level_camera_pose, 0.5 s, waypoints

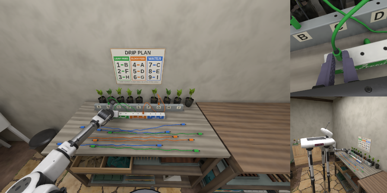R -254 569 596, -1 62 79, 100 5 -2, 15. Base. Head 0 34. Camera 1435, 0 56 83, 100 0 0
R436642399499562579600505498015 B500500500 E500500

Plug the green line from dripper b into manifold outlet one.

R436646399499562578600505498000 E501500
